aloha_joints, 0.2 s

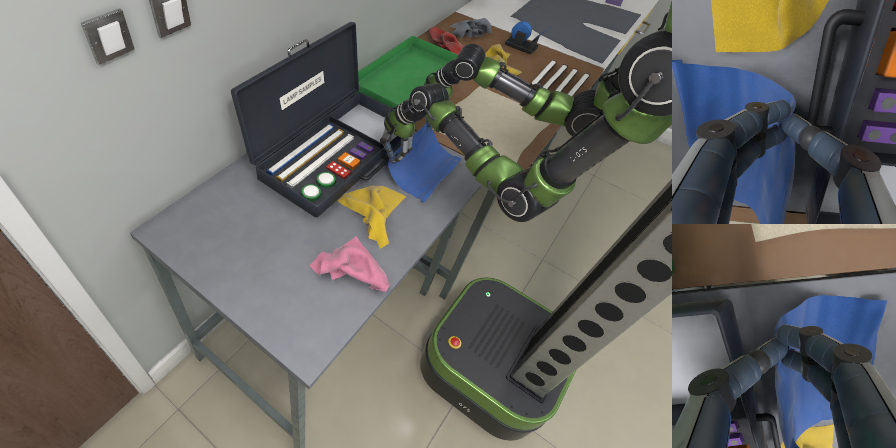R joints -14 10 95 -8 -67 -166, 573 -115 899, -4 0 -100, -100 -1 4, 0, tips 0 -6 145, 12 3 146, -12 4 147. L joints -17 10 92 -12 -66 -161, 571 93 886, -4 0 -100, 100 1 -4, 0, tips 0 7 145, 12 -3 147, -12 -4 147. Torso joints 698. Base. Camera 115 1000 1761, 37 -52 -77, -77 -63 5
[-0.294, 0.174, 1.611, -0.207, -1.152, -2.813, 0.00, 0.000, 0.007, 0.145, 0.012, -0.003, 0.147, -0.012, -0.004, 0.147, -0.238, 0.168, 1.656, -0.144, -1.178, -2.906, 0.00, 0.000, -0.006, 0.145, 0.012, 0.003, 0.146, -0.012, 0.004, 0.147, 0.698, 0.000, 0.000, 0.000]

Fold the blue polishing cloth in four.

[-0.286, 0.203, 1.573, -0.205, -1.141, -2.818, 0.00, 0.000, -0.003, 0.140, 0.012, 0.006, 0.143, -0.012, 0.005, 0.143, -0.235, 0.195, 1.621, -0.148, -1.161, -2.908, 0.00, 0.000, 0.016, 0.132, 0.012, -0.013, 0.138, -0.012, -0.015, 0.136, 0.698, 0.000, 0.000, 0.000]
